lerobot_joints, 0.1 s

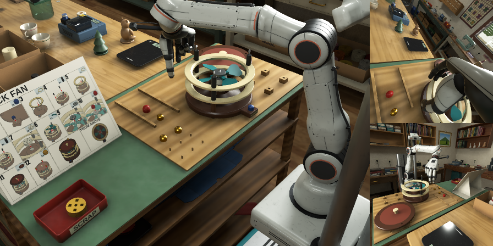R joints -16 10 83 -62 89 48, 653 50 189, -1 -2 -100, 62 -78 1, 77, tips 21 19 176, 34 115 178, 9 120 178, -14 57 94, -31 56 84. Torso joints 305. Base. Camera -240 860 883, 56 -54 -62, -71 -70 -3
{"j1.pos": -16.3, "j2.pos": 10.4, "j3.pos": 83.2, "j4.pos": -62.1, "j5.pos": 88.5, "j6.pos": 47.8, "grip.pos": 57, "thumb_x.pos": 21.3, "thumb_y.pos": 19.0, "thumb_z.pos": 176.4, "index_x.pos": 33.5, "index_y.pos": 114.7, "index_z.pos": 178.0, "middle_x.pos": 9.0, "middle_y.pos": 120.0, "middle_z.pos": 177.7, "ring_x.pos": -14.2, "ring_y.pos": 56.8, "ring_z.pos": 94.1, "little_x.pos": -30.7, "little_y.pos": 55.9, "little_z.pos": 84.0, "t1.pos": 304.8, "forward.pos": 0.0, "left.pos": 0.0, "turn_left.pos": 0.0}

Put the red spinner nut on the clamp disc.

{"j1.pos": -18.7, "j2.pos": 14.0, "j3.pos": 83.7, "j4.pos": -60.2, "j5.pos": 82.6, "j6.pos": 52.3, "grip.pos": 44, "thumb_x.pos": 21.3, "thumb_y.pos": 27.5, "thumb_z.pos": 176.4, "index_x.pos": 33.6, "index_y.pos": 102.7, "index_z.pos": 178.0, "middle_x.pos": 9.0, "middle_y.pos": 108.1, "middle_z.pos": 177.7, "ring_x.pos": -14.2, "ring_y.pos": 56.7, "ring_z.pos": 94.1, "little_x.pos": -30.4, "little_y.pos": 56.0, "little_z.pos": 84.1, "t1.pos": 304.8, "forward.pos": 0.0, "left.pos": 0.0, "turn_left.pos": 0.0}
